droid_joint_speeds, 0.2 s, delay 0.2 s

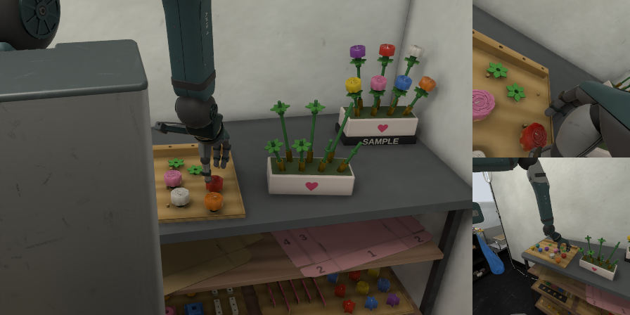R joints 36 72 101 -31 0, 494 -301 72, 0 0 -100, 80 -59 1, 51, tips 15 14 125, 24 80 126, 6 80 125. Torso joints 936. Base. Camera -433 -96 669, 83 -23 -51, -26 -97 2

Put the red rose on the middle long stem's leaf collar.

[-0.01, 0.18, -0.14, -0.04, 0.01, 0.54, 0.000, 0.024, 0.000, 0.001, -0.023, 0.000, 0.000, -0.025, 0.000, 0.000, 0.000, 0.000, 0.00]
